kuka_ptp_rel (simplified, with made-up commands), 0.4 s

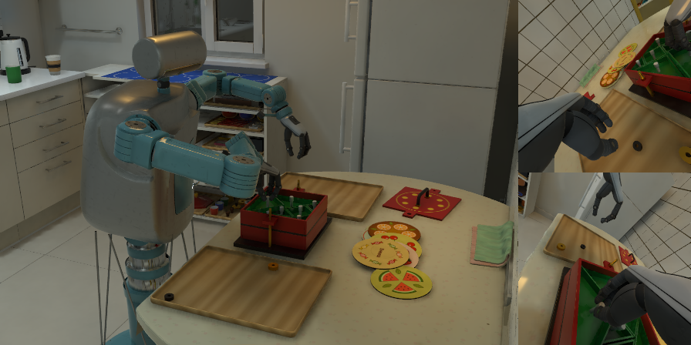R joints 89 14 -95 121 42 -73 69, 389 71 881, 1 1 -100, 73 69 1, 4, tips 14 37 124, 23 55 125, 6 57 125. L joints 133 90 -127 123 82 -50 10, 449 358 932, 0 0 -100, -90 43 -1, 21, tips 15 -29 124, 24 -65 126, 6 -65 125. Torso joints 247. Base. Camera 661 -1654 1614, -16 92 -35, 99 17 -1

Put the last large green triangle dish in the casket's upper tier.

R: PTP_REL {A1 -1.61, A2 -0.02, A3 -1.17, A4 -0.80, A5 -2.13, A6 0.85, A7 0.01}
R: GRIP(0.0)
L: GRIP(21.3)
